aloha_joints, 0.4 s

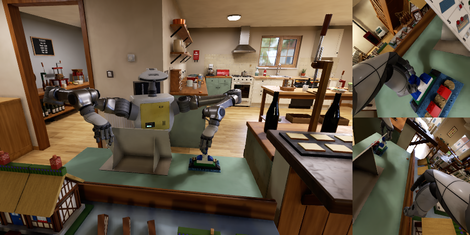R joints 126 112 -107 133 115 -58 -2, 463 -358 259, -2 -1 -100, 71 70 -2, 34, tips 13 16 134, 16 86 135, 7 47 80, -11 43 71. L joints 76 84 -73 139 82 -45 22, 511 188 133, -1 -1 -100, -57 82 0, 24, tips 15 -30 134, 26 -71 135, 7 -70 135, -11 -46 60. Torso joints 544. Base. Camera 1336 -342 637, -88 37 -30, 38 92 0
[1.328, 1.466, -1.277, 2.430, 1.428, -0.787, 0.392, 0.24, 0.015, -0.030, 0.134, 0.026, -0.071, 0.135, 0.007, -0.070, 0.135, -0.011, -0.046, 0.060, 2.200, 1.948, -1.865, 2.328, 2.012, -1.016, -0.027, 0.33, 0.013, 0.016, 0.134, 0.016, 0.086, 0.135, 0.007, 0.047, 0.080, -0.011, 0.043, 0.071, 0.544, 0.000, 0.000, 0.000]

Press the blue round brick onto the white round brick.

[1.328, 1.467, -1.276, 2.431, 1.429, -0.786, 0.391, 0.09, 0.015, -0.049, 0.129, 0.024, -0.061, 0.133, 0.007, -0.062, 0.133, -0.011, -0.046, 0.060, 2.200, 1.948, -1.865, 2.328, 2.012, -1.016, -0.027, 0.33, 0.013, 0.016, 0.134, 0.016, 0.086, 0.136, 0.007, 0.047, 0.080, -0.011, 0.043, 0.071, 0.544, 0.000, 0.000, 0.000]
